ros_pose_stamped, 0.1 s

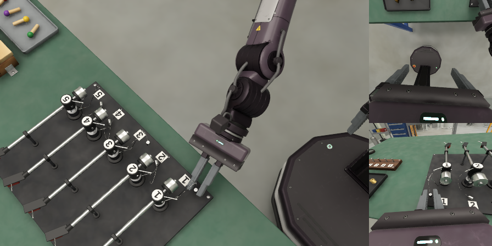R 543 -238 31, 82 27 -50, 31 -95 0, 13. L 303 -55 203, 0 0 -100, 0 -100 0, 110. Camera 688 -66 796, -25 -36 -90, -79 61 -2
right_pose: {position: {x: 0.5430, y: -0.2379, z: 0.0309}, orientation: {x: -0.855, y: -0.134, z: -0.494, w: 0.078}}
right_gripper: {position: 0.0133}
left_pose: {position: {x: 0.3028, y: -0.0550, z: 0.2031}, orientation: {x: -1.000, y: 0.000, z: 0.001, w: 0.001}}
left_gripper: {position: 0.1100}

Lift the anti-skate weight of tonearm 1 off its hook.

right_pose: {position: {x: 0.5431, y: -0.2384, z: 0.0299}, orientation: {x: -0.856, y: -0.134, z: -0.494, w: 0.079}}
right_gripper: {position: 0.0093}
left_pose: {position: {x: 0.3032, y: -0.0549, z: 0.2029}, orientation: {x: -1.000, y: 0.000, z: 0.000, w: 0.001}}
